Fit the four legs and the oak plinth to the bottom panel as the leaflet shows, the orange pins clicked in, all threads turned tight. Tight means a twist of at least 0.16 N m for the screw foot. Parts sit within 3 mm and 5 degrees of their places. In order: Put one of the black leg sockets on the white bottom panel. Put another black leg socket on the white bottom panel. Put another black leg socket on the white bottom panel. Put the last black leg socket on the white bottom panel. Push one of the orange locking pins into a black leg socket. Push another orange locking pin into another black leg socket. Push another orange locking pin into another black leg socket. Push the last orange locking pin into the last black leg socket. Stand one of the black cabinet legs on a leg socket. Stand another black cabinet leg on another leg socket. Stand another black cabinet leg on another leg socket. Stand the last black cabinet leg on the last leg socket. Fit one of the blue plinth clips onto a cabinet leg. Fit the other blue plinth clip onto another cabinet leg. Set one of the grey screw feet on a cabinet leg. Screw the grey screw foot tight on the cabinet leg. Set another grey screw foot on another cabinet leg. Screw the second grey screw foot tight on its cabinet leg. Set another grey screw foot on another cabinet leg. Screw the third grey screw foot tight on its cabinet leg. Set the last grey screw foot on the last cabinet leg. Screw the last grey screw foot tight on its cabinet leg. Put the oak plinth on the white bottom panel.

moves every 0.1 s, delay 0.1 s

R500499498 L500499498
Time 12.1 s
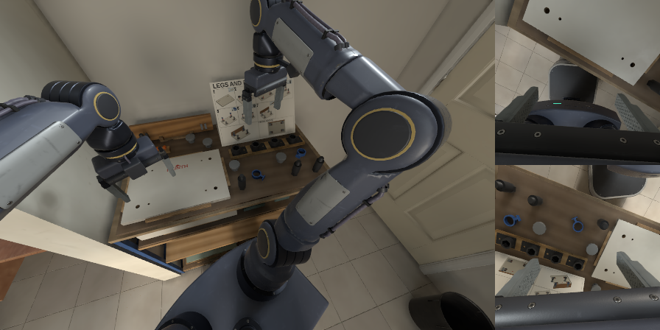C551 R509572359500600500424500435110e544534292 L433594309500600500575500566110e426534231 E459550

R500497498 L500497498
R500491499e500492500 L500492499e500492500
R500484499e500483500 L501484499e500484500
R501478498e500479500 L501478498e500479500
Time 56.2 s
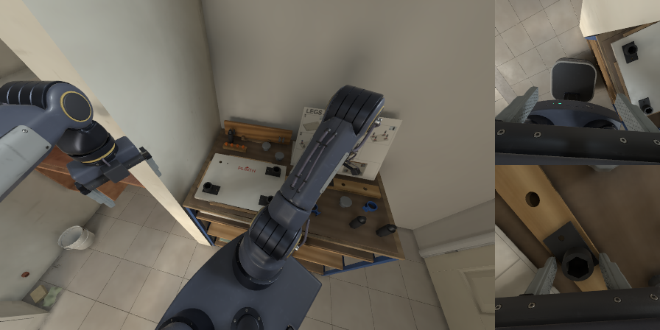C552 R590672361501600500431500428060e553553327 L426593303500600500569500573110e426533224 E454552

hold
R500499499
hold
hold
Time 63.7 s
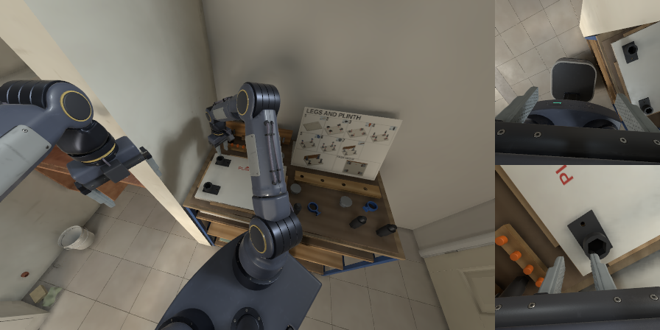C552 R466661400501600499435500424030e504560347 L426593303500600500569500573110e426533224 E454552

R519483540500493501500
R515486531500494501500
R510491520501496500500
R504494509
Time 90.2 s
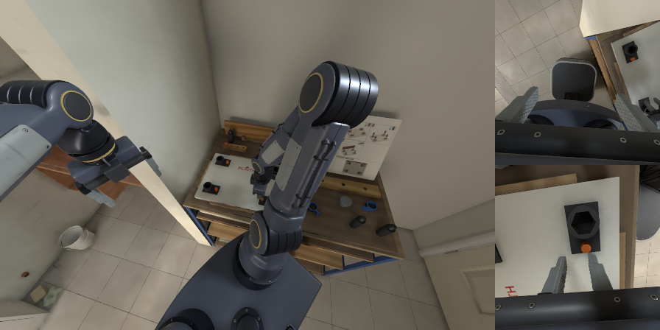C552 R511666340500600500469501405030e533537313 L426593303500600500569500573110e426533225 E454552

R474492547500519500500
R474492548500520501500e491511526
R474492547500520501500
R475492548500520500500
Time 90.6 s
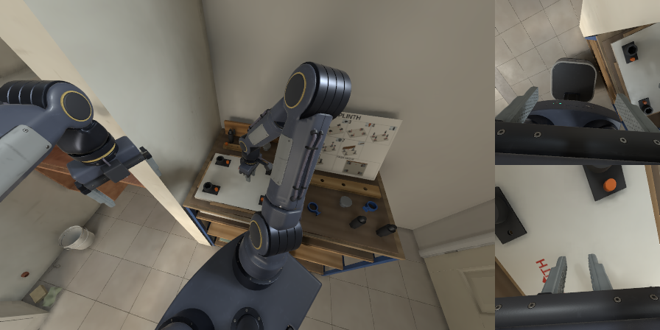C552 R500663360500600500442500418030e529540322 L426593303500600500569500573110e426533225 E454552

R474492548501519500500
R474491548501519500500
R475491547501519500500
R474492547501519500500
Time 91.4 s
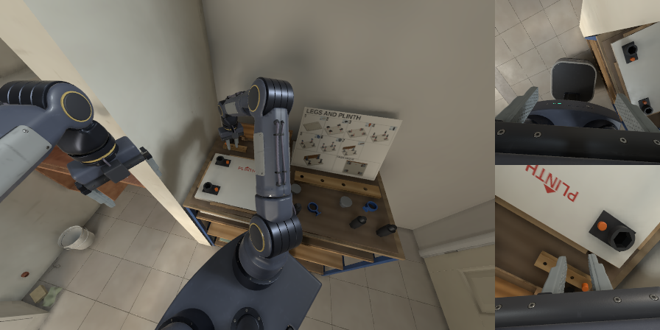C552 R477656403501600500407500464030e511556343 L426593303500600500569500573110e426533224 E454552

R477492542501517500500
R481493534501513500500
R487495524501510500500
R495496512
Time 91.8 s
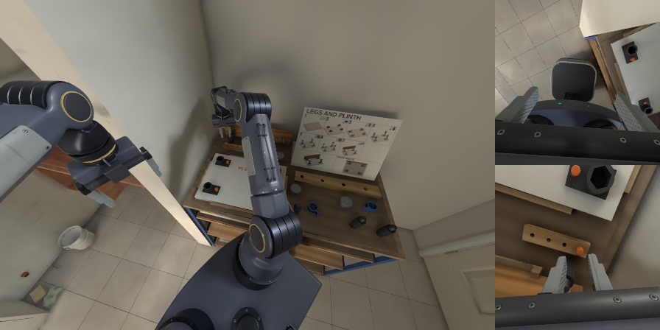C552 R468654420501600500401500486030e501569352 L426593303500600500569500573110e426533224 E454552

hold
R500499499
hold
R500501499
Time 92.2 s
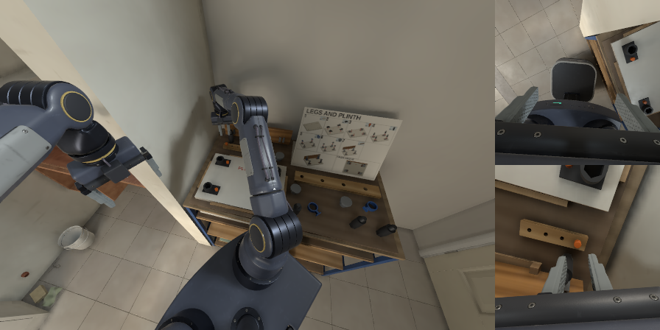C552 R467654422501600500401501489030e499572354 L426593303500600500569500573110e426533224 E454552

R500507498
R501516498
R501525499500501501500
R500529499
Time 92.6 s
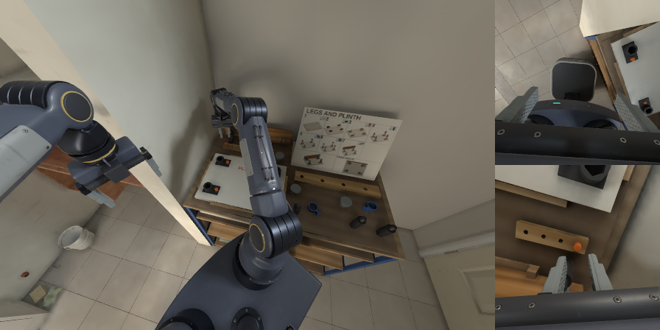C552 R467659422501600500401501489030e498574354 L426593303500600500569500573110e426533224 E454552

R499526498
R500519498
R501515498
R501513499
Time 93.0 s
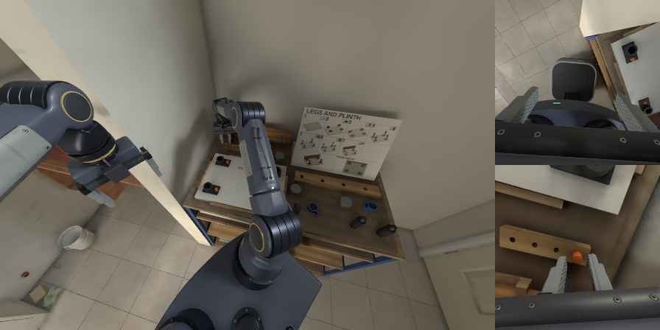C552 R467670422500600500401500490030e498578357 L426593303500600500569500573110e426533224 E454552

R500507499
hold
hold
R500498499500500500470
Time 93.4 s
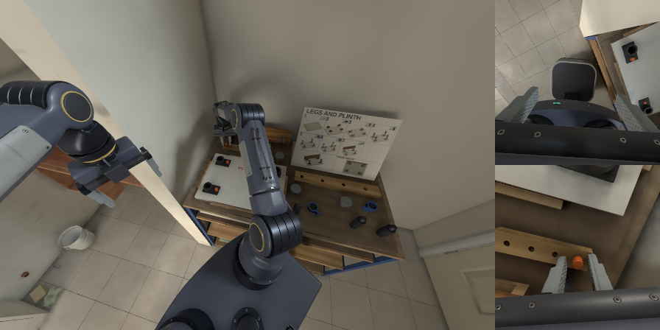C552 R467673422500600500401500490030e497580357 L426593303500600500569500573110e426533224 E454552

R500499499
hold
hold
hold
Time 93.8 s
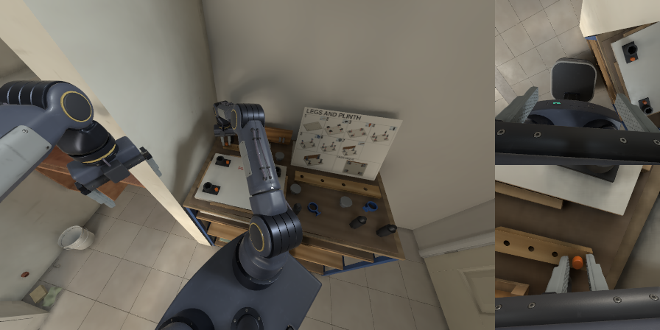C552 R467673422500600500401500490016e497581358 L426593303500600500569500573110e426533224 E454552

hold
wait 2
R500488499
R501477497500499500500
R508475491500495500500
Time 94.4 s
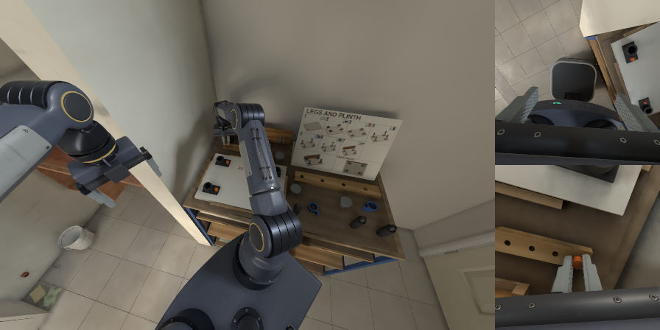C552 R467671422500600500401500490013e498580357 L426593303500600500569500573110e426533224 E454552

R518482484500489500500
R530490475500482500500
R540497466500476500500
R544500462500473500500e538471483
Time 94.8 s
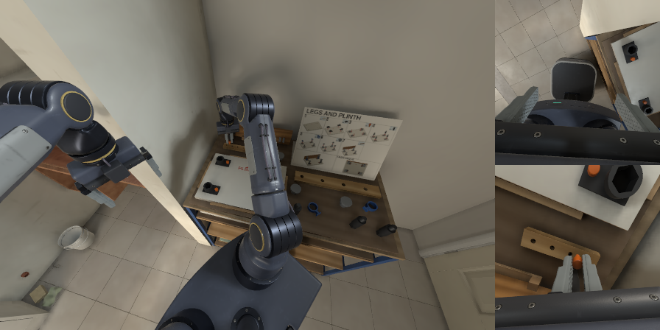C552 R474664416500600500404500474013e505568353 L426593303500600500569500573110e426533224 E454552

R545500461500472500500
R545500461500472499500
R545501460500472499500
R545501460499472500500
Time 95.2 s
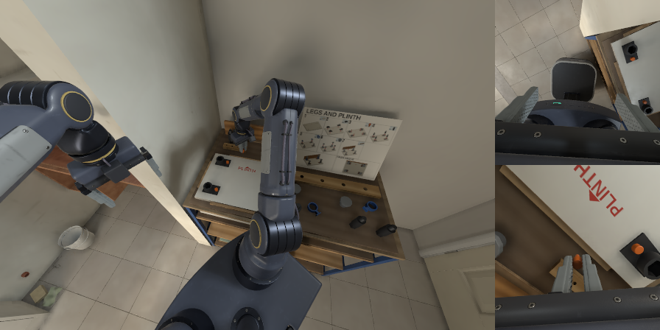C552 R494664400500600500422500437013e520556344 L426593303500600500569500573110e426533224 E454552

R545500462499473500500
R544500463500474500500
R542501464500475500500
R532500471500480499500
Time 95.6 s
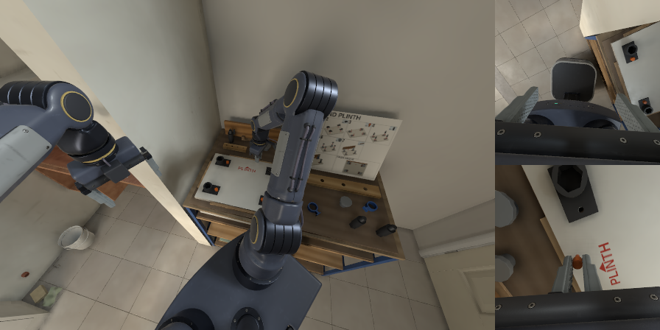C552 R513665383499600500455500411013e532548333 L426593303500600500569500573110e426533224 E454552

R523500479500485499500
R511500490
R504499496500498500500
hold
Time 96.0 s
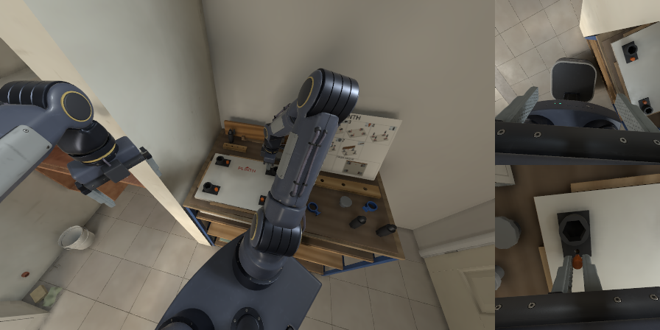C552 R524666374500600500475500403013e537545327 L426593303500600500569500573110e426533225 E454552

R500499499
hold
R500503499
R500507499
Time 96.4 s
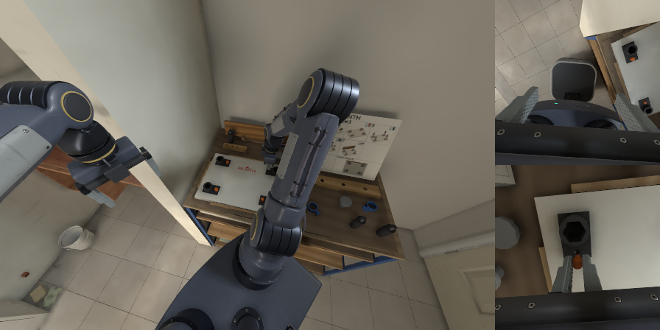C552 R524665374500600500476500403013e537545327 L426593303500600500569500573110e426533224 E454552

R500509499
R500509499
R500508499
R500507499
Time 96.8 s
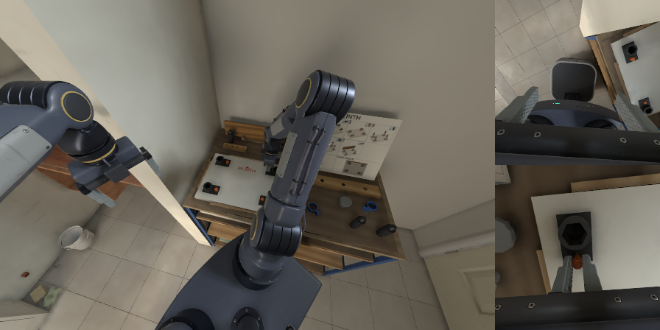C552 R524669374500600500476500403013e537547330 L426593303500600500569500573110e426533224 E454552

R500505499
hold
hold
R500504499
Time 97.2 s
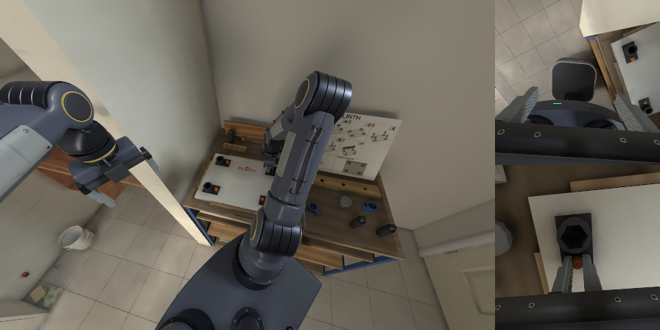C552 R524671374500600500476500403013e537548331 L426593303500600500569500573110e426533225 E454552

R500508499
R500510499
R500512499
hold
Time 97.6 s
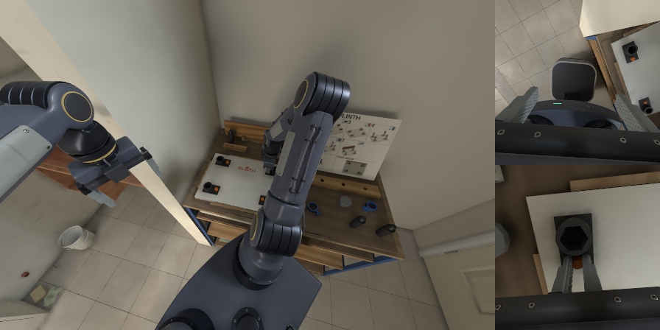C552 R524673375500600500476500403013e537549333 L426593303500600500569500573110e426533225 E454552

hold
hold
R500503499
R500498499
R500497499
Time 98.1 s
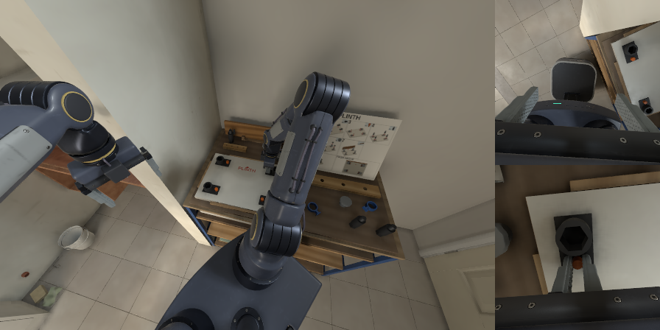C552 R524673375500600500476500403013e537549333 L426593303500600500569500573110e426533225 E454552

hold
hold
hold
R500497499500500500517
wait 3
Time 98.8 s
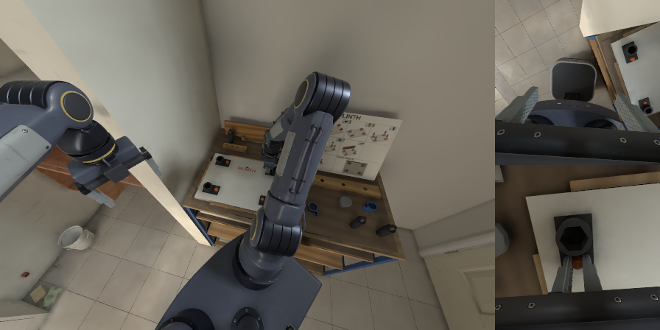C552 R524673374500600500476500403013e537549332 L426593303500600500569500573110e426533224 E454552

hold
hold
hold
hold
R501488498
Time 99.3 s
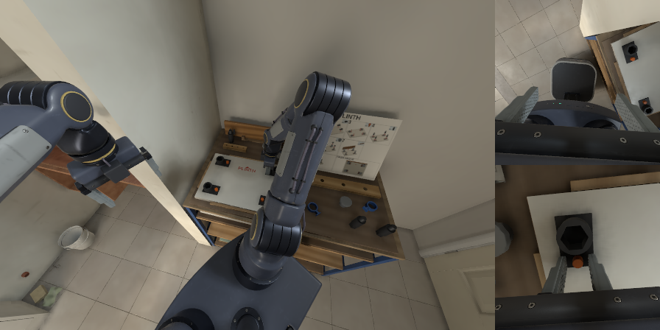C552 R524672374500600500476500403030e537549332 L426593303500600500569500573110e426533224 E454552

R505478495500501500520
R518478486500504500500
R532485476500508500500
R542490469500511500500
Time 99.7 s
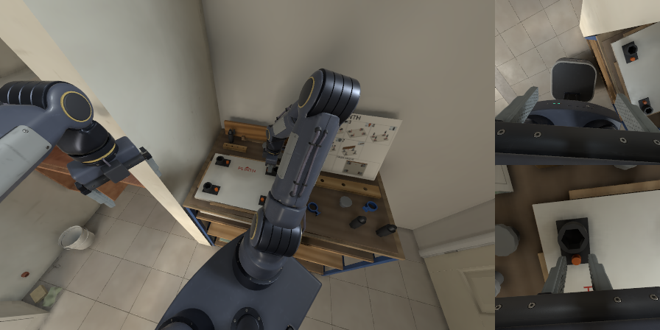C552 R528666372500600500473500404030e538544325 L426593303500600500569500573110e426533224 E454552

R547491465500512500500
R550491463500513500500
R550491464500513500500
R549491464500512500500
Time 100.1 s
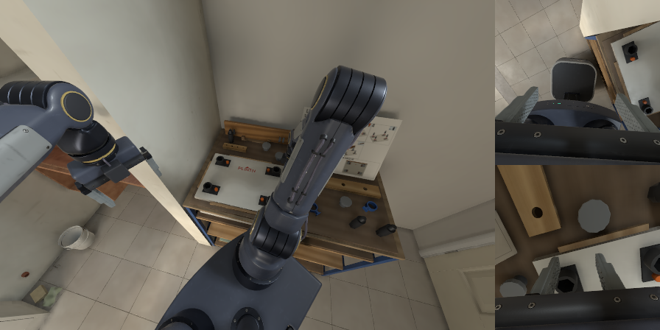C552 R547662358500600500456500410050e539539314 L426593303500600500569500573110e426533225 E454552

R548491464500512499500
R549491463499513499500
R549492462499515500500
R547493462500517500500
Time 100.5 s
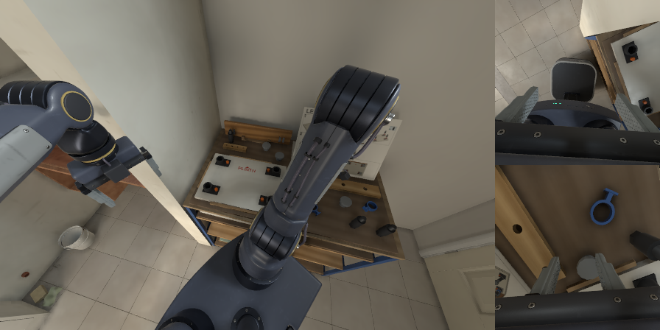C552 R569658343500600500440500420050e538536308 L426593303500600500569500573110e426533225 E454552

R546494460500519500500
R545494459500522499500
R544494458499524499500
R543495458500525500500
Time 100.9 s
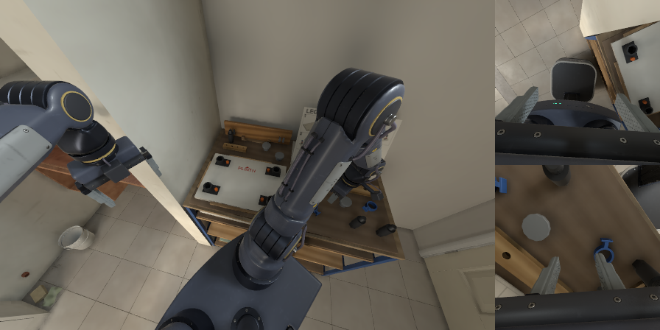C552 R589655326500600500419500441050e541537309 L426593303500600500569500573110e426533225 E454552

R541496459500525500500
R531497467500520500500e518509502
R522497476500514499500
R511498487499508499500
